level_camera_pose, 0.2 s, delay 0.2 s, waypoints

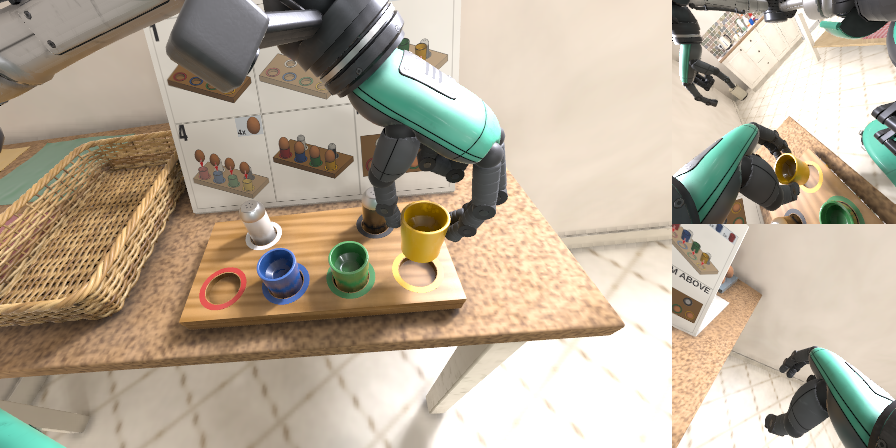R 344 114 198, 0 100 0, 18 0 98, 63, tips 15 8 125, 24 85 126, 7 85 125, -10 40 66, -21 39 60. L 61 189 168, 0 100 -1, -97 1 24, 36, tips 15 -18 124, 24 -69 125, 7 -69 125, -10 -43 56, -22 -42 51. Base. Head 19 28. Camera 1096, -9 74 67, 99 12 0
R586529299500600500518500598063t500500500i500500500m500500500r500500500l500500500 L515547292500600499403501524036t500500500i500500500m500500500r500500500l500500500 B500500500 E500500

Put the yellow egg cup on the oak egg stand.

L516555292501600500403501523022t501487498i499507498m500506498
